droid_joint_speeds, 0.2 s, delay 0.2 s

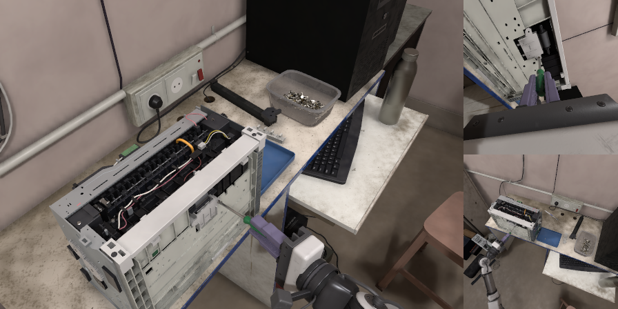R joints 83 3 -118 122 -62 -57 148, 751 148 947, 98 -22 -3, 1 -11 99, 15. Torso joints 682. Camera 543 493 1521, 44 -57 -70, -80 -60 -1

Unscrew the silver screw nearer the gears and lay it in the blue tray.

[0.35, 0.07, -0.37, 0.01, -0.05, 0.05, -0.25, 1.00, 0.000]
